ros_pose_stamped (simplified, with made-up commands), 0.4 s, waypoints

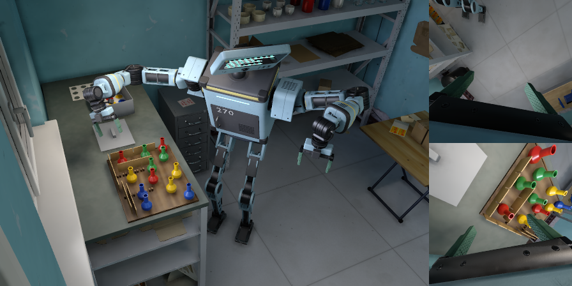R 448 -537 172, 13 41 -90, -17 91 39, 110. L 378 456 261, 0 0 -100, 0 100 0, 110. Base. Camera 1674 485 1376, -72 -27 -64, -38 93 3
right_pose: {position: {x: 0.4481, y: -0.5368, z: 0.1724}, orientation: {x: -0.070, y: 0.973, z: 0.205, w: 0.082}}
right_gripper: {position: 0.1100}
left_pose: {position: {x: 0.3780, y: 0.4556, z: 0.2613}, orientation: {x: 0.000, y: -1.000, z: -0.001, w: 0.001}}
left_gripper: {position: 0.1100}
base: {forward: 0.0000, left: 0.0000, turn_left: 0.000}

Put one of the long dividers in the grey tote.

right_pose: {position: {x: 0.5104, y: -0.4819, z: 0.1499}, orientation: {x: -0.240, y: 0.957, z: 0.152, w: 0.050}}
left_pose: {position: {x: 0.3779, y: 0.4558, z: 0.2619}, orientation: {x: 0.000, y: -1.000, z: 0.000, w: 0.000}}
base: {forward: 0.0001, left: 0.0000, turn_left: 0.000}
